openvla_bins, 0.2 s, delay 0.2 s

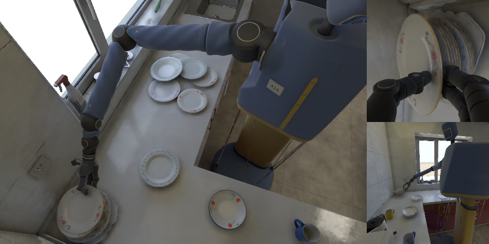R -477 344 1102, -16 96 23, 18 -20 96, 0, tips 0 -4 173, 15 17 178, -15 16 177. Base. Camera 1253, -2 -51 -86

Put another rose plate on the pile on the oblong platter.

128 128 128 132 128 128 0 128 128 128 128 128 128 128 128 128 128 128 128
